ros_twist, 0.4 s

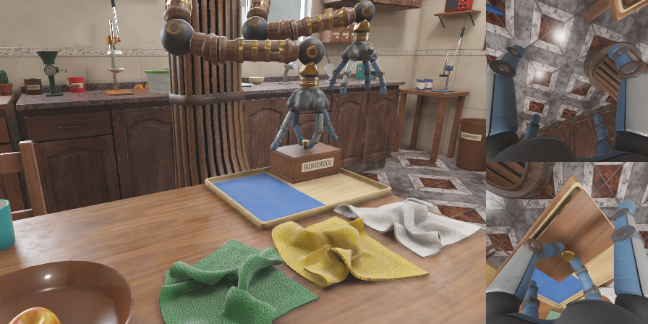R 568 -178 115, 0 0 -100, 95 -32 0, 20, tips 0 -20 178, 124 0 174, 0 20 178, -124 0 174. L 539 222 259, 0 0 -100, 0 -100 0, 195, tips 0 110 179, 110 0 179, 0 -110 179, -110 0 179. Base. Camera 1151 -1104 389, -65 70 -30, 73 68 0

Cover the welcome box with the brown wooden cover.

right_twist: {linear: {x: 0.000, y: 0.000, z: 0.000}, angular: {x: 0.00, y: 0.00, z: 0.00}}
right_gripper: {position: 0.008}
right_thumb: {thumb_x: 0.000, thumb_y: -0.043, thumb_z: 0.023}
right_index: {index_x: -0.013, index_y: 0.000, index_z: 0.007}
right_middle: {middle_x: 0.001, middle_y: 0.061, middle_z: 0.035}
right_ring: {ring_x: 0.010, ring_y: 0.000, ring_z: 0.008}
left_twist: {linear: {x: 0.000, y: 0.000, z: 0.000}, angular: {x: 0.00, y: 0.00, z: 0.00}}
left_gripper: {position: 0.195}
left_thumb: {thumb_x: 0.000, thumb_y: 0.000, thumb_z: 0.000}
left_index: {index_x: 0.000, index_y: 0.000, index_z: 0.000}
left_middle: {middle_x: 0.000, middle_y: 0.000, middle_z: 0.000}
left_ring: {ring_x: 0.000, ring_y: 0.000, ring_z: 0.000}
cmd_vel: {linear: {x: 0.000, y: 0.000}, angular: {z: 0.000}}
